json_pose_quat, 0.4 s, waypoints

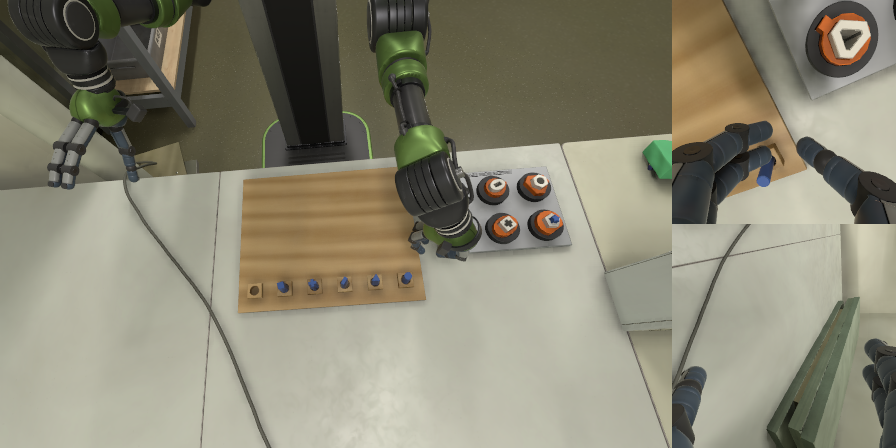R 460 -317 255, 82 -21 -53, 51 -13 85, 126, tips 0 -75 146, 12 74 147, -12 74 147. L 593 268 93, -3 -5 -100, 52 85 -6, 20, tips 0 19 145, 12 -18 147, -12 -17 147. Base. Camera 771 99 742, -36 -3 -93, 7 100 -6
{"right": {"position": [0.460, -0.317, 0.255], "rotation": [0.384, 0.691, 0.535, 0.299], "gripper": 0.126, "thumb": [0.000, -0.075, 0.146], "index": [0.012, 0.074, 0.147], "middle": [-0.012, 0.074, 0.147]}, "left": {"position": [0.593, 0.268, 0.093], "rotation": [0.008, -0.268, -0.963, 0.030], "gripper": 0.020, "thumb": [0.000, 0.019, 0.145], "index": [0.012, -0.018, 0.147], "middle": [-0.012, -0.017, 0.147]}, "base": [0.000, 0.000, 0.000]}

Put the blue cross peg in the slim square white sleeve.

{"left": {"position": [0.624, 0.093, 0.093], "rotation": [0.010, -0.312, -0.950, 0.026], "gripper": 0.019}}
